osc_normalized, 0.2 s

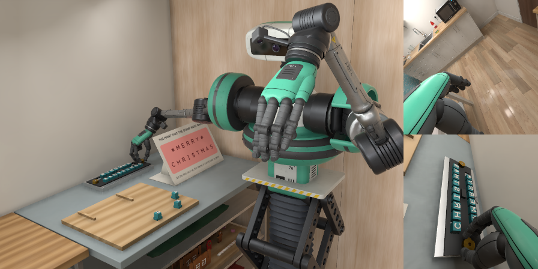R -107 -794 44, 1 0 -100, 89 -45 1, 16, tips 15 29 124, 24 57 126, 7 63 125, -10 43 56, -22 42 51. L 562 248 494, 0 0 -100, -100 0 0, 96, tips 15 12 123, 21 -106 124, 4 -106 125, -13 -107 122, -28 -104 102. Base. Camera 1192 578 728, -75 -59 -29, -61 79 -3

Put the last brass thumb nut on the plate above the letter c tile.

[0.002, -0.001, -0.016, 0.000, 0.000, 0.000, 0.98, 0.000, 0.000, 0.000, 0.000, 0.000, 0.000, 0.000, 0.000, 0.000, 0.000, 0.000, 0.000, 0.000, 0.000, 0.000, 0.000, 0.000, 0.000, 0.000, 0.000, 0.000, -1.00, 0.000, 0.000, 0.000, 0.000, 0.000, 0.000, 0.000, 0.000, 0.000, 0.000, 0.000, 0.000, 0.000, 0.000, 0.000, 0.000, 0.000, 0.000]
